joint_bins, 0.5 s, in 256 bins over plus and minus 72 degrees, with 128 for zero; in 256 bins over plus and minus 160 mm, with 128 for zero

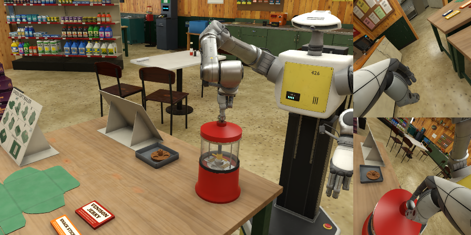R joints 113 41 -117 69 -49 109 4, 588 -165 352, 0 -1 -100, -84 -54 1, 14, tips 15 30 134, 17 71 135, 7 48 68, -12 46 60. L joints 82 76 -100 131 39 -64 101, 600 275 204, 0 0 -100, -99 -17 0, 30, tips 15 -27 134, 25 -73 135, 7 -74 135, -11 -44 71. Torso joints 682. Base. Camera 1569 411 794, -72 -59 -37, -64 77 0

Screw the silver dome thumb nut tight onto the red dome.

122 145 124 134 167 99 205 0 127 128 128 128 128 128 128 128 128 128 128 128 128 128 128 128 128 128 128 75 128 128 128 128 128 128 128 128 128 128 128 128 128 128 128 128
